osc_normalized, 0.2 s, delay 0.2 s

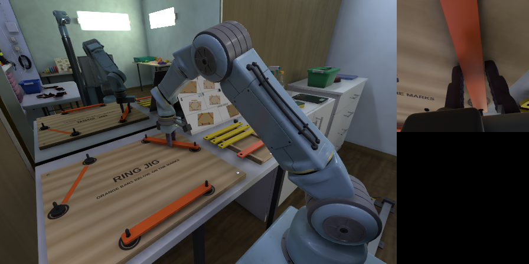R 601 88 36, -1 0 -100, 51 -86 -1, 27. Base. Camera 25 400 399, 70 -56 -44, -63 -77 -3

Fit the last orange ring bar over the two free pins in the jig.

[-0.003, 0.005, 0.024, 0.000, 0.000, 0.000, -0.10, 0.000, 0.000, 0.000]
